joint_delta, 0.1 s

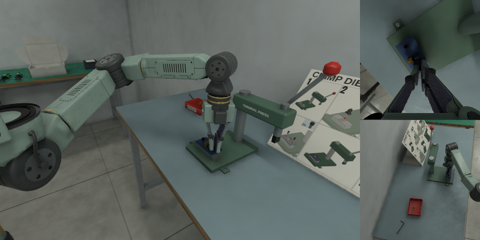R joints -25 108 81 102 71 95 -120, 653 -228 66, 0 0 -100, 66 -75 0, 5. Torso joints 536. Base. Camera 211 -467 416, 67 58 -47, 65 -76 -1

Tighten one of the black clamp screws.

R501494495500504505555495 B500500500
